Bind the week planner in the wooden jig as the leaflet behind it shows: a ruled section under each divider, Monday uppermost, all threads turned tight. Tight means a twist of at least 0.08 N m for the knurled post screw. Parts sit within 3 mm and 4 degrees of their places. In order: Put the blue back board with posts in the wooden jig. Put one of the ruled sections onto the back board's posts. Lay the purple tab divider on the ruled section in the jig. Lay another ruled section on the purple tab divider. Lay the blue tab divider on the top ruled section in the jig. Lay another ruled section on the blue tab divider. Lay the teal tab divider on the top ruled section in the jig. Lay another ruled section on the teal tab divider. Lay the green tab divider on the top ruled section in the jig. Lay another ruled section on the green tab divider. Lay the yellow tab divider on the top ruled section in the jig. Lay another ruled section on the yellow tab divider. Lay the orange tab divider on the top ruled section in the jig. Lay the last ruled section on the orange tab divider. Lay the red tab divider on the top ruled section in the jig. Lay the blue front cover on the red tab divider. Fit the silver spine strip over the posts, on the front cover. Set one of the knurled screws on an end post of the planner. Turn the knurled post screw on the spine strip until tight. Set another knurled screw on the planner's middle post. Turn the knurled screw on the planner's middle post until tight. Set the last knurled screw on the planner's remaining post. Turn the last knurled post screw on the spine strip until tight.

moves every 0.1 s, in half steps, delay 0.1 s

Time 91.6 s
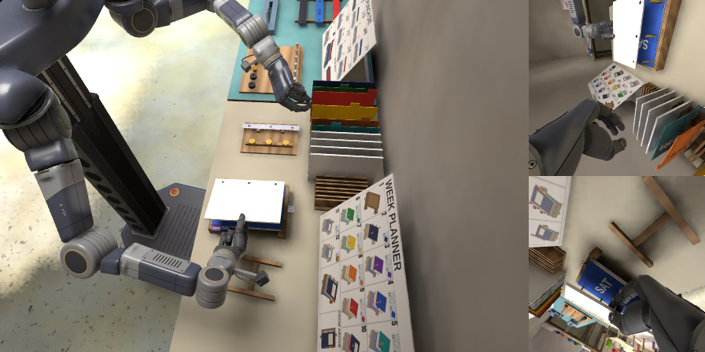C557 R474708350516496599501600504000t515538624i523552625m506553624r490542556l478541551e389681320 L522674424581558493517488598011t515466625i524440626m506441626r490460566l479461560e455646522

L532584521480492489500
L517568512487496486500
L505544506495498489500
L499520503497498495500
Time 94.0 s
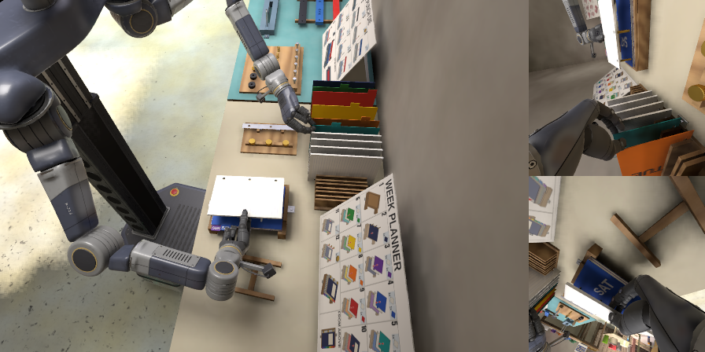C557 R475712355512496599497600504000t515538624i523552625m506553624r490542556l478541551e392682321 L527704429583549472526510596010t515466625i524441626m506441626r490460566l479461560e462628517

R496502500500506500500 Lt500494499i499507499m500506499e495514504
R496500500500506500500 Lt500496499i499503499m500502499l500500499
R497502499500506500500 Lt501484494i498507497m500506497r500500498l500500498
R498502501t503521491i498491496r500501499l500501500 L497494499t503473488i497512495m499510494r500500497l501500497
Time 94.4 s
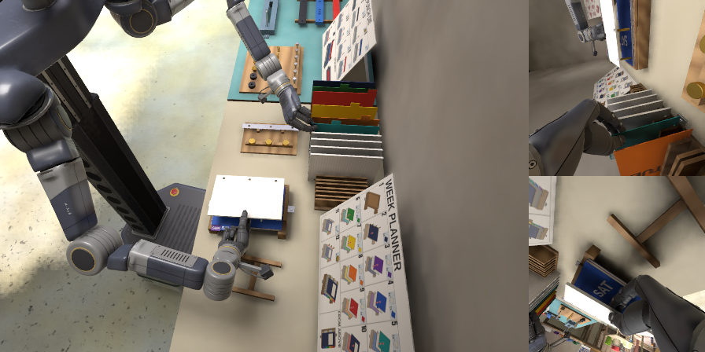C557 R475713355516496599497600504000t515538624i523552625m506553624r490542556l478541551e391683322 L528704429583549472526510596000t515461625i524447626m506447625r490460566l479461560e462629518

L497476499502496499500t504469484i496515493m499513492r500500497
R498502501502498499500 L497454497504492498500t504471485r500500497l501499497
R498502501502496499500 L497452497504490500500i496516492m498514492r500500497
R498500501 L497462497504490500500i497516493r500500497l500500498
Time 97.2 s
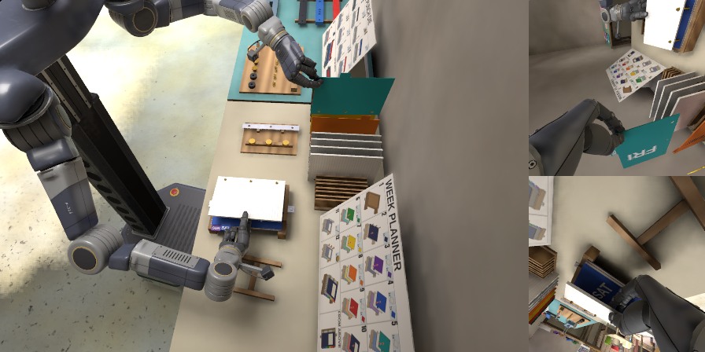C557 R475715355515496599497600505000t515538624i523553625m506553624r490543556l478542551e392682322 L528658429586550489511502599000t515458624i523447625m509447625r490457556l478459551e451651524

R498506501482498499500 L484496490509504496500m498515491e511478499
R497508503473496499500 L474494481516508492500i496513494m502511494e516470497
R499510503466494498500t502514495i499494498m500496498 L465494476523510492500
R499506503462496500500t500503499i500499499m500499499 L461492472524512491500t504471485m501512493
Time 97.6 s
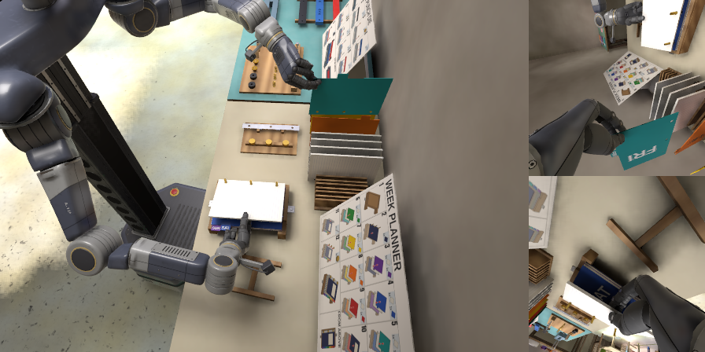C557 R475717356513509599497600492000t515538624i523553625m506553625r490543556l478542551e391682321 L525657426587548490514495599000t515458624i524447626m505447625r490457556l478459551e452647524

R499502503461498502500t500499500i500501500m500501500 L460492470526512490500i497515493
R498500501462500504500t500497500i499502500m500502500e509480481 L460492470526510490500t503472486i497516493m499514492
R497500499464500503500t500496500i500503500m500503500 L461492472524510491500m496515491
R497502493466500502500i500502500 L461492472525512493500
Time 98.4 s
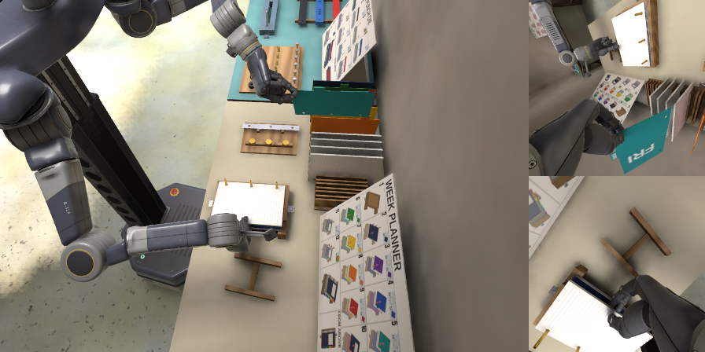C557 R475721352510554583494584446009t515534624i523558626m506558625r490543556l478542551e393676316 L509654414591540492527455585000t515457624i521446626m504448624r490457556l478459551e464630515

R499462465502504499500i500509500r500498506l500499503 L461492472524510491500
R508432483504508498500r500497504l501499505e510472482 L461492472526510490500e523450450
R516406501502512499500r500499504l501499504e521464479 L461492472526512490500t502472486i498518492e523450445
R521396517502514499500r500501503e530462484 L461492474524512491500e519454445
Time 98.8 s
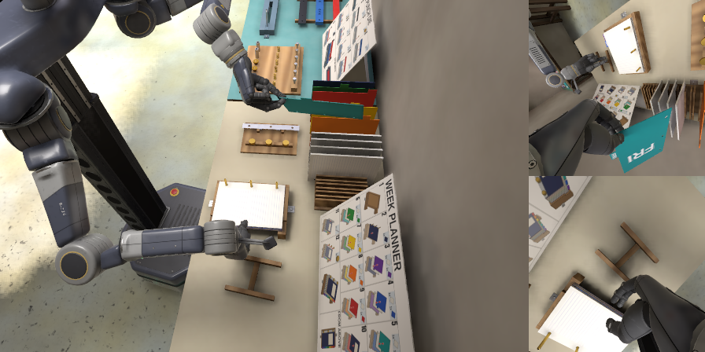C557 R475713346512554583492584446028t515526624i523568625m507569625r490540562l478540555e393672313 L501653407593535491530438572000t515457624i521446626m503448625r490457556l478459551e470621505

R524396524502516499500r500501503l500500502e537462490 L461492474525512493500i497516493
R526396528502516499500e542460492 L463492473524512491500i496510496
R527396530502516499500l500500501e546456494 L463492473524510491500
R528398531502516499500e547452498 L461492474524510491500i497513494
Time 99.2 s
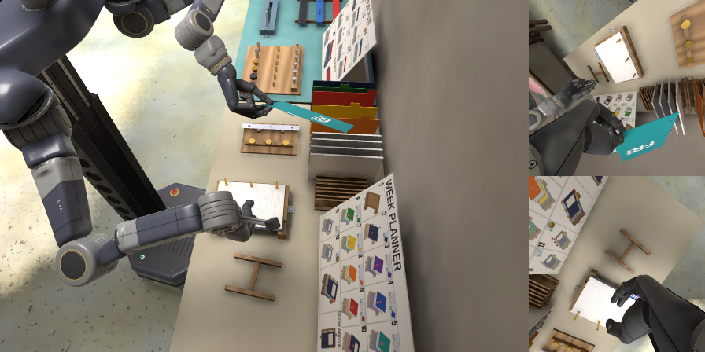C557 R481691350522554581486584448029t515525624i523568625m507569625r490540565l478540559e400664310 L493651401595530488532424556000t514458624i524447626m503447625r490457556l478459551e473611493

R529400535502516499500e550452503 L465494476523510492500
R528400538502516499500e552450507 L475496485515508495500i496512495
R529400539502516499500e547428501 L485496491510504498500
R533402542502516499500e546418503
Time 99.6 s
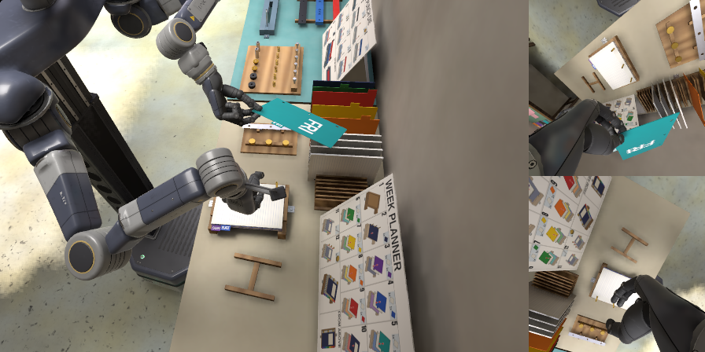C557 R488669357532553578480585451029t515525624i523568625m507569625r490540566l479539559e411653310 L487650395595527486530414541000t514458624i526448625m503447625r490457556l478459551e474605481

R533406544502516499500e546428514
R534412550502516499500e553438529
R534426550502512499500e548446533
R525452539502508499500e535466528 L497498503499500498500
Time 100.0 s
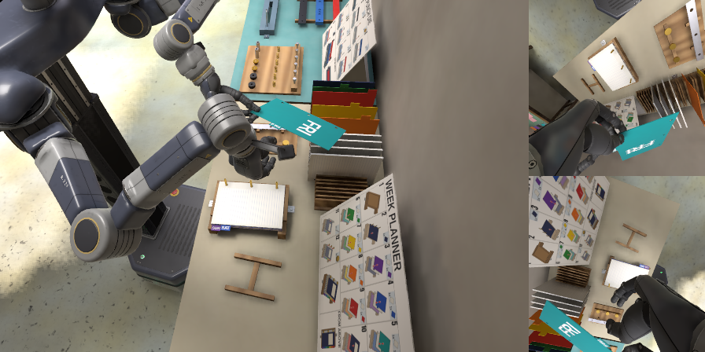C557 R496649366542552574474585454029t515525624i523568625m507569625r490540566l479539559e421637313 L486650395595527486530413539000t514458624i526448625m503447625r490457556l478459551e474604479

R513476523
hold
R498498501
Li495513494m502513493
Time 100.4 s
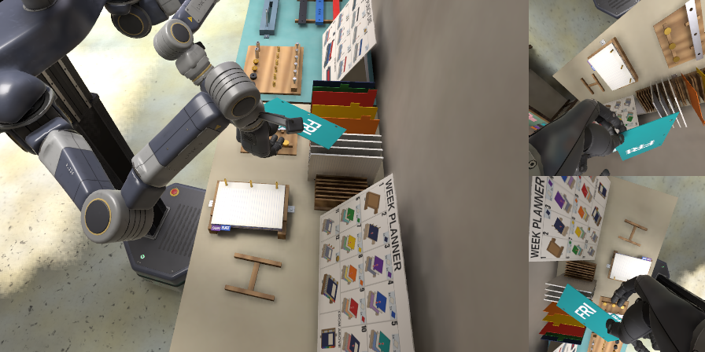C557 R500642372545552573473586456029t515525624i523568625m507569625r490540566l479539559e426632317 L486649395595527486530413539000t514458624i526448625m503447625r490457556l478459551e474604479

hold
hold
hold
hold
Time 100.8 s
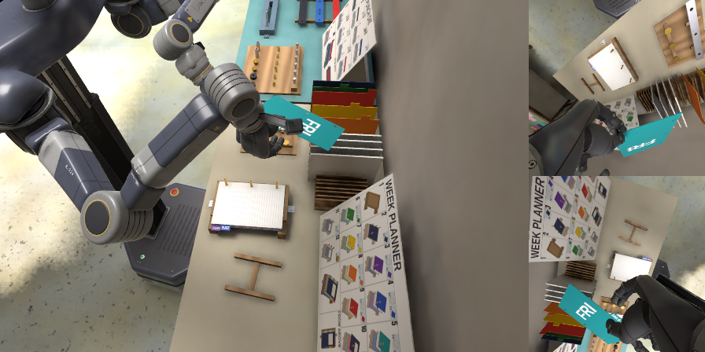C557 R500642371545552573473586456029t515525624i523568625m507569625r490540566l479539559e426632317 L486649395595527486530413539000t516458624i526448625m509447625r490457556l478459551e474604479

R503506505504500500500
R507516510510500502500t500503500i500496500m500496500
R514528520516502506500i500495500m500495500 Lm496514492
R517538527519502507500t500503500i500495500
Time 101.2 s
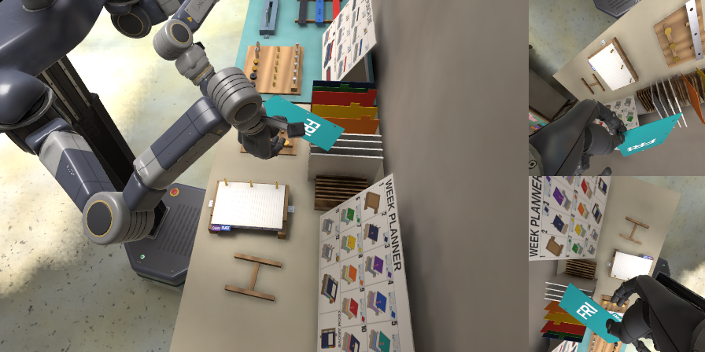C557 R501644372544549575472587459027t515526624i523567625m506568625r490540566l479539559e427634318 L486649395595527486530413539000t516458624i526448625m509447625r490457556l478459551e474604479

R519534531513500505500t500503501i500496500m500496500
R516524530508500503500i500495500m500495500
R511516524t500504500i500495500m500495500
R506508517t500506500i500495500m500495500
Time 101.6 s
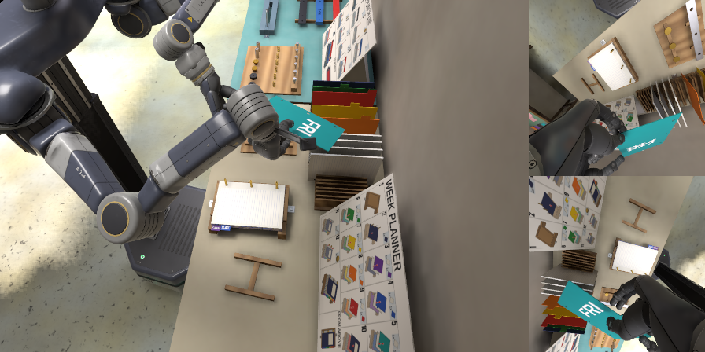C557 R506651379543543579468590469017t515529625i523561626m506562625r490540566l479539559e429639321 L486650395595527486530413539000t516458624i526448625m509447625r490457556l478459551e474604479

R500502509i500495500m500495500
R498500505t500505500i500495500m500495500 Lt502470485i495512495
Rt500505500i500494500m500495500
Rt500505500m500495500
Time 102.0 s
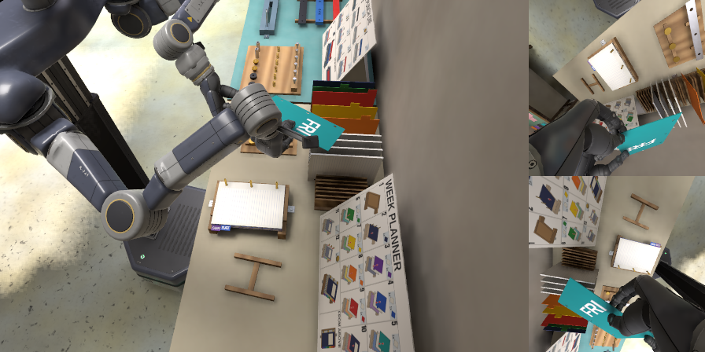C557 R507652381543543579468590469005t515535625i523555626m507556625r490540566l479539559e430640323 L486649395595527486530413539000t516458624i526448625m509447625r490457556l478459551e474604479

Rt500505500
Rt500504499i500496499m500498499
Rt501512495i498493497m499495497r500500498l500500498
Rt502519492i497489496m499492495r500500497 Lt502477490i496510496m497512494
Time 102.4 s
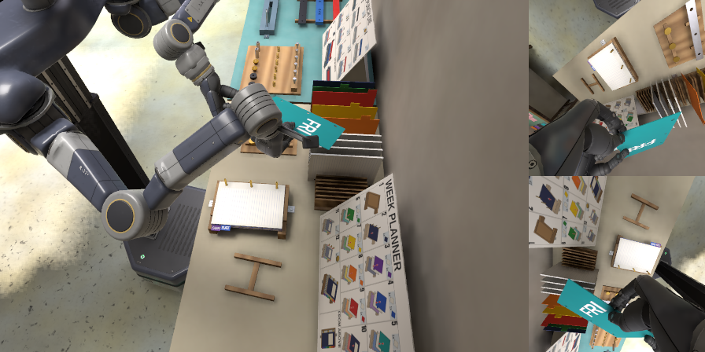C557 R507652381543543579468590469000t515538625i524552626m507552626r490540566l479539559e430640323 L486649395595527486530413539000t516458624i526448626m509447625r490457556l478459551e474604479

Rt502521491i497489495m499491495r500500497l501500497 Lt500492497i498503499m499504498
Rt502521491m499491495r500500497 Lt500501500i500499500m500499500
Ri497489495r500500497l501501498 Lt500502500i500498500m500498500
Rr500500497l501501498 Lt500503500i501497500m500497500
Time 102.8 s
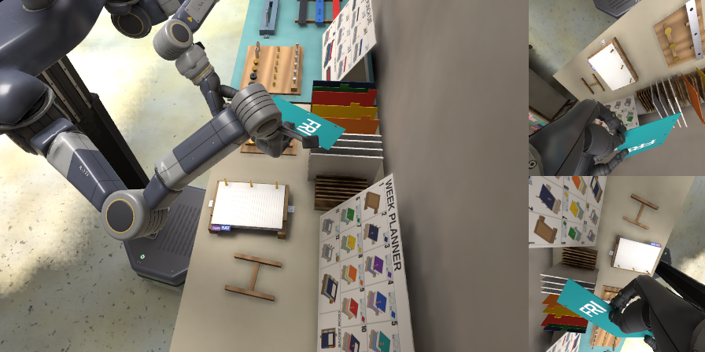C557 R507652381543543579468590469000t515540624i524550626m506551625r490540562l479539556e430640323 L486649395595527486530413539000t516460625i526447626m509446625r490457556l478459551e474604479

Rr500500497l500500498 Lt500503500i500496500m500496500
Rl500500498 Lt499507500i499492500m499493500r500502504l500500503
Rr500501497l500500498 Li499494500m498495500l500501503
L496500500i498496500r500502507l501502506
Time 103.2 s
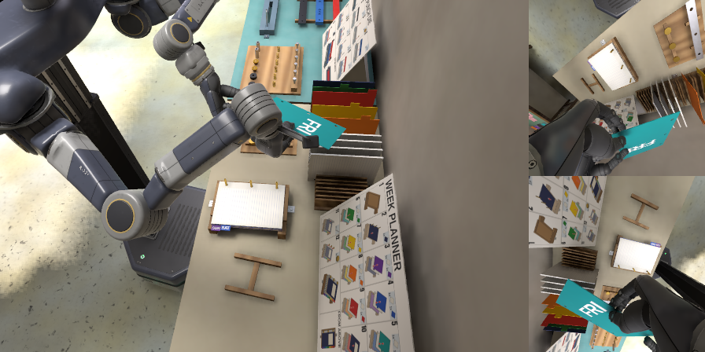C557 R507652381543543579468590469000t515540624i525550625m506551625r490540559l479540554e430640323 L486649395595527486530413539007t516464625i526442626m509441625r490458556l478459551e474604479

Rl500501498 Ll500501504
L496498502m499500500r500500504l500500503
R497498499r499501499 L490496502r500500502l500500502
R497500495 L480494505r500500502
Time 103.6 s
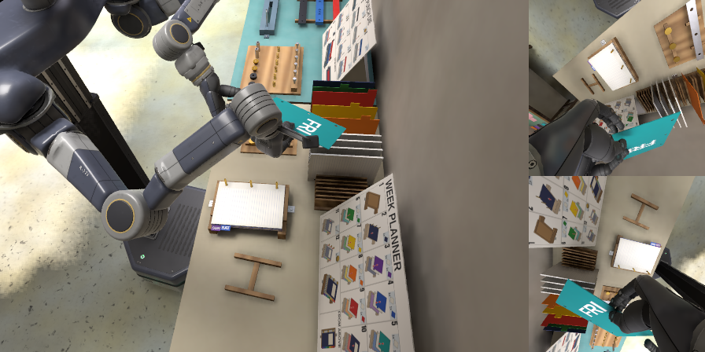C557 R507652381543543579468590469000t515540624i525550625m506551625r490541557l478541551e430640323 L486650395595527486530413539015t515468625i524438626m507438625r490459563l478460557e474604479

R492502477 L465490505498500501500r500500502e505510491
R485506454502498499500i496488495r500502499l500501500 L458486508496498502500l501500501e510526489
R476518429505494496500e462520465 L478488506486494504500
R467530414508490494500e448532458 L509494505479490507500
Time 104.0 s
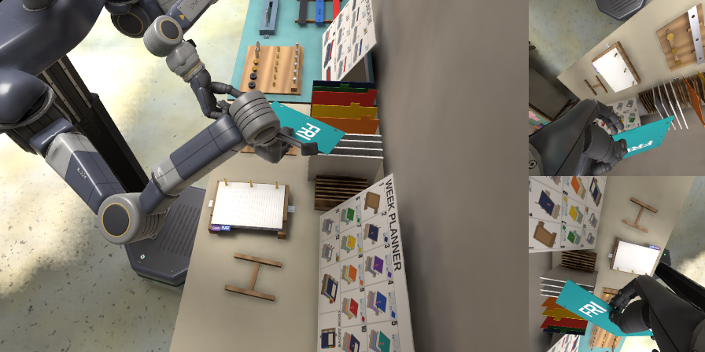C557 R505653376543542580469590469000t515540624i525550625m506551625r490542556l478541551e428641320 L479648396595527486530414541015t515468625i524438626m506438625r490459566l479461559e475606477

R457544412510488493500e438546460 L535504504474486510500
R450554420512484492500e432556467 L550512503470486512500
R447566432513482490500e433562478 L555516505467486511500
R445572442515480489500e435564488 L555520505466486511500t500499500i500501500m500501500
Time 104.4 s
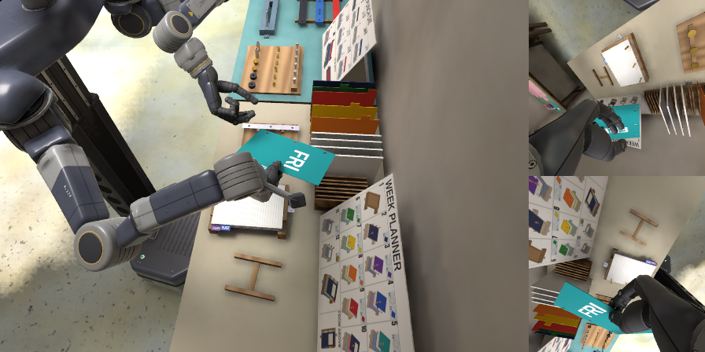C557 R497662357537534586476593474000t515539624i525549625m506551625r490543555l478542551e414651311 L486649397594532490532425559015t515468625i524438626m506438625r490459566l479460559e475613485

R443580453515480489500e439562497 L555524505467486511500
R443586462515480489500e443560504 L555528505467484511500
R446590474515480489500t503521491e449556513 L554532504467484511500
R451596485513480490500 L554536504467486511500
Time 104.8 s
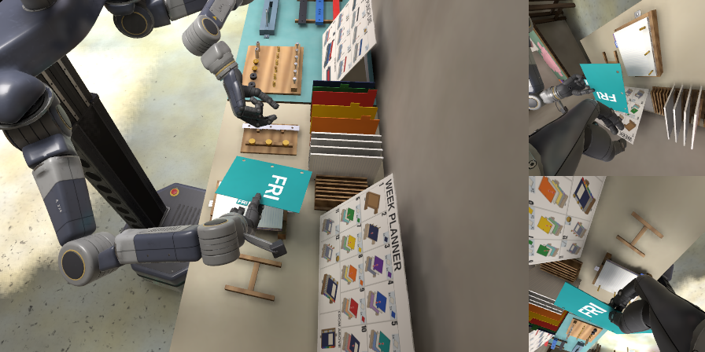C557 R484679346526521594488598482000t515539624i525549625m506551625r490543555l478542551e400665310 L498654398592538492529445579013t515467625i524439626m506439625r490459566l479460559e474626495

R459598501511484491500 L555542505467486511500
R468596517510486493500 L556548507467486511500
R479584525506490495500 L553554506467486511500
R488568527 L553562504467486511500
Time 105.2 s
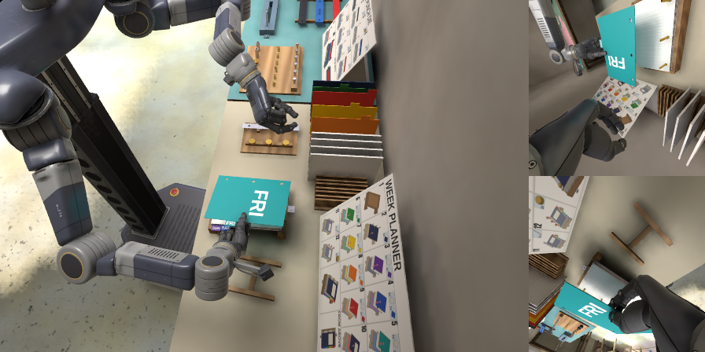C557 R475700346515510598496600491000t515539624i525549625m506551625r490543555l478542551e392676316 L511664398590544493523469592013t515467625i524439626m506439625r490459566l479460559e470643501

R496544520 L551574505469486510500
R499522512500500500500 L546582505471488509500
Re503496497 L534584502478492506500
L521576502486494504500
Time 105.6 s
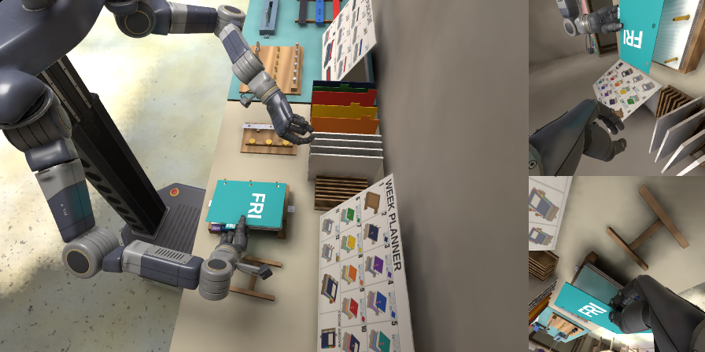C557 R474710350513508599498600492000t515539624i525549625m506551625r490543555l478542551e390681320 L522680399587549491514493599013t515467625i524439626m506439625r490459566l479460559e462661503

R498498501 L510550502492496502500
Rt504521492i495488495 L503524503
R498498501 L499508503
hold
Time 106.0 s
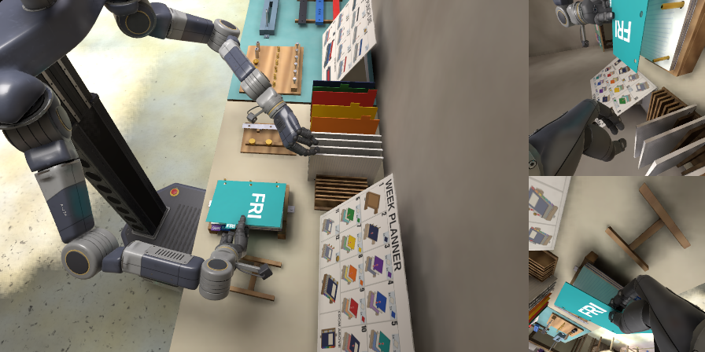C557 R474710350513508599498600492000t515539624i525549625m506551625r490543555l478542551e390680319 L526692399586550491511500599013t515467625i524439626m506439625r490459566l479460559e457670501

hold
Rt504522491
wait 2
R500502513500496504500 L498514501
R503506525502494510500 L498530501
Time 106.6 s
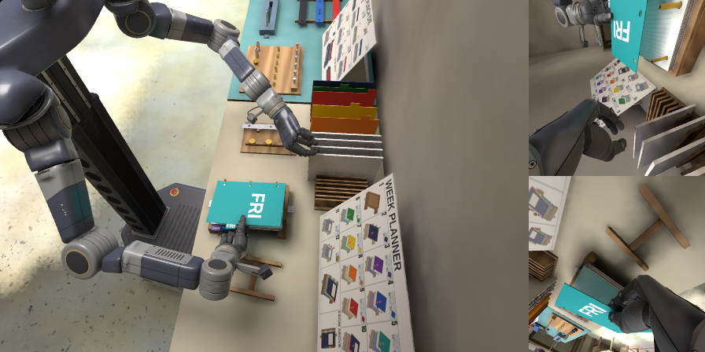C557 R474710350513508599498600492000t515539624i525549625m506551625r490543555l478542551e390680319 L525692399586550490511500599013t515467625i524439626m506439625r490459566l479460559e457671501

R503508531503492512500 L498540501
R503510530503494512500 L498544501
R501510517502496508500 L499540503
R499510507 L498532501t500495500i500505500m500504500
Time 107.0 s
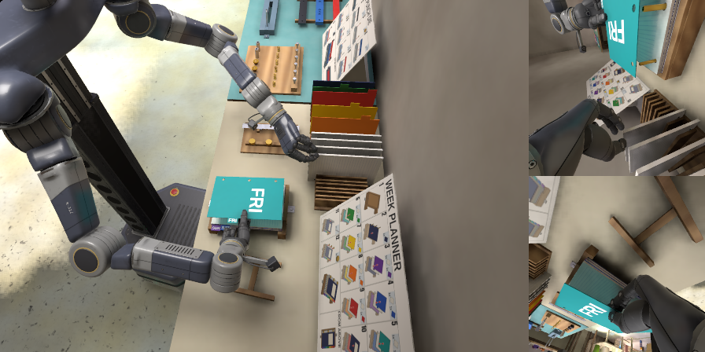C557 R475712356508507599490599494000t515539624i525549625m506551625r490543555l478542551e395679320 L526700399586550491511500599013t515467625i524439626m506439625r490459566l479460559e454675500

R498510501500498500500 L498518501i500506500m500505500
R498510501 L498506501t500494500i500506500m500505500
R498506501500502500500 Lt500495500i500507500m500505500
R496504502500506500500 Lt500499500i500503500m500505500
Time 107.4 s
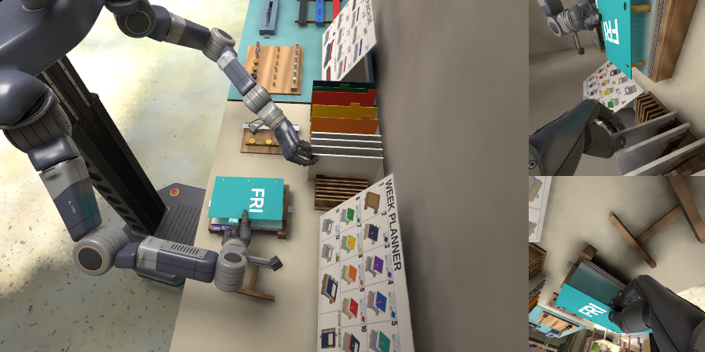C557 R475715356506507600489599494000t515539624i525549625m506551625r490543555l478542551e397679321 L526705399586550490511500599004t515463625i524444626m506444625r490459566l479460559e452677499

R496502500500506500500i495487494m499492496 L498496501t501493498i499505498m500503499
R498502501500506500500 L498488501t502480492i497510495m499507495r500500498l500500498
R498502501500506500500 L498464501t504468485i497512494m499511493r500500497
L498438501t504467483i496515492m499512492l500500497
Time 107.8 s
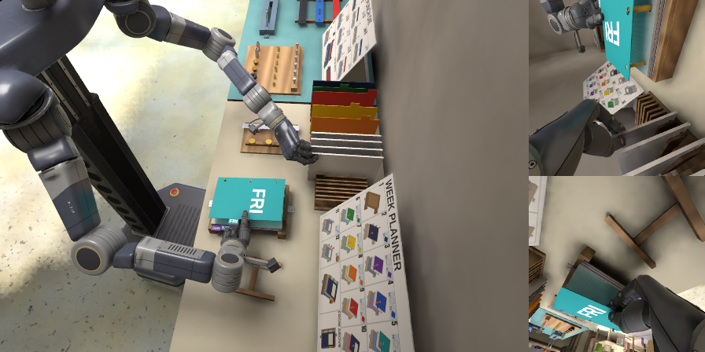C557 R475716356510507599488599494000t515539625i527547625m506552625r490543555l478542551e395681321 L526704399586550491511500599001t515462625i524447626m506447625r490459566l479460559e452677500

R496500502 L496412502t504468484i496516492m498514492r500500497
R498502501499498498500 L496394502t504469485i496517492r500500497l501499498e544434510
R499504503499496498500 L498386501500500500500r500500497l501499498e545428508
R499504503500496500500 L498386501r500500497l500499498e540430501
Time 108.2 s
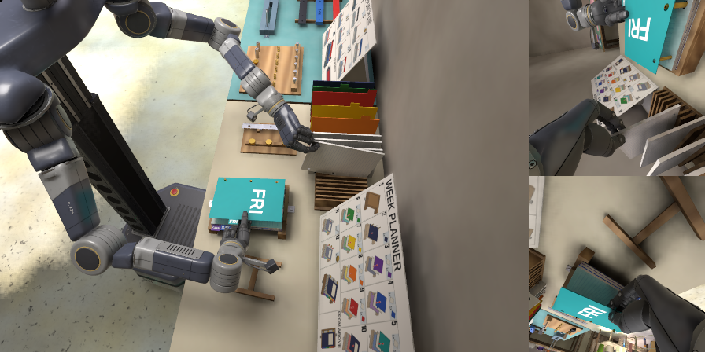C557 R475716356511507599489599494000t515539625i526548625m505552625r490543555l478542551e394681322 L525687399586550490511500599000t516460624i527447626m506446625r490459562l479460556e459667502

R498502501 L498386501e537428499
Rt505523490i493488494m500491495 L498390501i491514494r500499497l500500498e532428498
L497408499e524440495
L497434499l500499498e516456497
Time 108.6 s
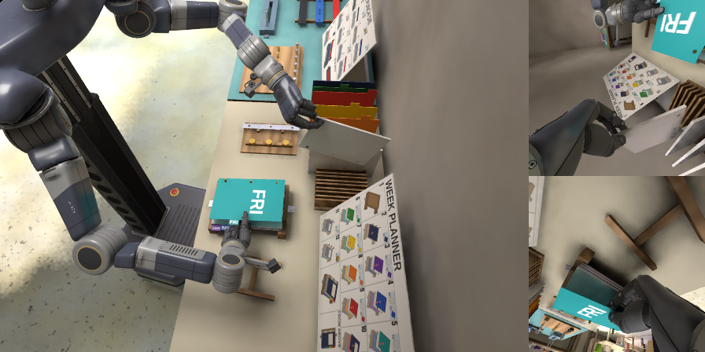C557 R475717356509507599489599494000t515539625i526547625m506552625r490543555l478542551e395681322 L526663399586550490511500599000t516461625i526448625m505446625r490459559l479459553e467651503

R498500501 L498466501t502470485i498519492m500513493r499499499e508478498
L499488503
Lt500472486i500521491r499499499
hold
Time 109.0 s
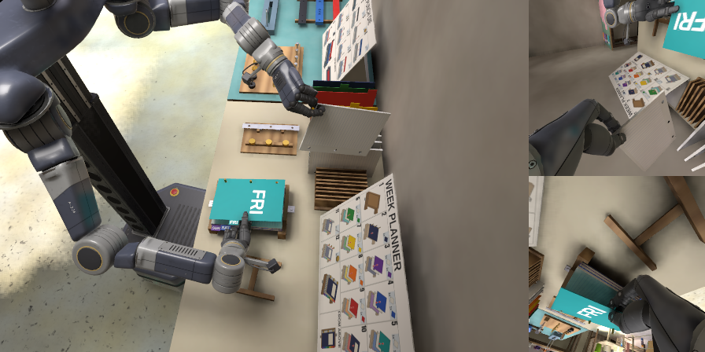C557 R475717356509507599489599494000t515539624i526547625m506552625r490543555l478542551e395681322 L526654399586550490511500599000t519459624i518445626m508447625r490458557l478458551e469645502

R498498501499500498500 L496498502t497471486r500499499
R499498503493500494500 L491498500503500497500i495518491
R497498503485500491500t504518494i494490496m499494497 L485498500507502492500t496470485i494516492
R497498503476500491500t501506498i498497499m500498499 L475498498514506487500
